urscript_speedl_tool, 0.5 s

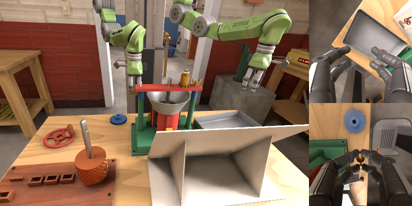R -78 333 679, -1 100 0, -14 0 99, 0, tips 19 -8 146, 18 7 146, -18 8 146, -18 -7 146. L 442 269 642, 0 100 0, -67 0 -74, 43, tips 18 30 147, 18 -29 146, -18 -29 146, -18 29 147. Base. Camera 490, 3 50 86, 100 -5 0

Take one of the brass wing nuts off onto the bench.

speedl(in_tool([0.002, 0.005, 0.206, 0.00, 0.00, 0.00]), a=5) # right
rq_move(255) # right
set_thumb([0.000, 0.000, 0.000]) # right
set_index([0.000, 0.000, 0.000]) # right
set_middle([0.000, 0.000, 0.000]) # right
set_ring([0.000, 0.000, 0.000]) # right
speedl(in_tool([0.000, 0.000, 0.000, 0.00, 0.00, 0.00]), a=5) # left
rq_move(170) # left
set_thumb([0.000, 0.000, 0.000]) # left
set_index([0.000, 0.000, 0.000]) # left
set_middle([0.000, 0.000, 0.000]) # left
set_ring([0.000, 0.000, 0.000]) # left
set_base([0.000, 0.000, 0.000])
